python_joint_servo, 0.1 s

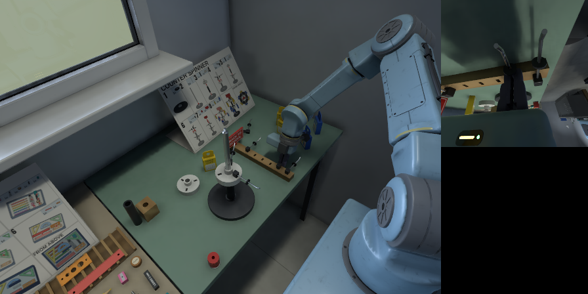R joints 66 71 40 108 -65 38 -93, 441 -232 34, 0 28 -96, -100 0 0, 2. Torso joints 573. Base. Camera 126 354 738, 54 -49 -69, -73 -68 -8
arm.servo_j([1.151, 1.235, 0.700, 1.879, -1.127, 0.667, -1.627])
arm.gripper.move(0.002)
torso.move(0.573)
base.move(0.000, 0.000, 0.000)

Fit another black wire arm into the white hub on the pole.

arm.servo_j([1.161, 1.207, 0.718, 1.894, -1.111, 0.685, -1.640])
arm.gripper.move(0.000)
